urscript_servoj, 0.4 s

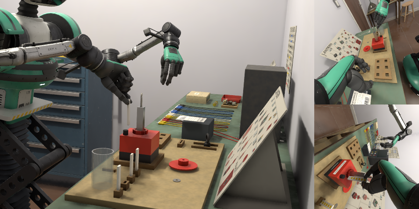R joints 81 67 -73 140 61 -48 -23, 434 -76 217, 65 -1 -76, 1 100 -1, 3, tips 15 34 124, 16 58 126, 6 45 62, -10 43 56, -22 42 51. L joints 48 59 -16 99 100 -94 -31, 465 283 236, -15 -8 -99, -46 89 -1, 32, tips 15 -23 124, 23 -70 126, 6 -71 126, -10 -40 66, -22 -40 60. Torso joints 223. Base. Camera 800 -1215 438, -23 95 -19, 97 24 4
servoj([1.4217, 1.1727, -1.2826, 2.4479, 1.0689, -0.8451, -0.4008]) # right
rq_move(248) # right
set_thumb([0.015, 0.034, 0.124]) # right
set_index([0.016, 0.058, 0.126]) # right
set_middle([0.006, 0.045, 0.062]) # right
set_ring([-0.010, 0.043, 0.056]) # right
set_little([-0.022, 0.042, 0.051]) # right
servoj([0.8388, 1.0335, -0.2859, 1.7362, 1.7449, -1.6490, -0.5466]) # left
rq_move(170) # left
set_thumb([0.015, -0.023, 0.124]) # left
set_index([0.023, -0.070, 0.126]) # left
set_middle([0.006, -0.071, 0.126]) # left
set_ring([-0.010, -0.040, 0.066]) # left
set_little([-0.022, -0.040, 0.060]) # left
set_torso([0.223])
set_base([0.000, 0.000, 0.0000])

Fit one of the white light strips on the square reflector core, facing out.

servoj([1.3923, 1.0363, -1.3078, 2.3847, 0.9467, -0.8784, -0.3297]) # right
rq_move(255) # right
set_thumb([0.016, 0.046, 0.120]) # right
set_index([0.018, 0.046, 0.122]) # right
servoj([0.8375, 1.0343, -0.2848, 1.7372, 1.7459, -1.6483, -0.5463]) # left
set_ring([-0.010, -0.041, 0.065]) # left
set_base([0.000, 0.000, 0.0001])
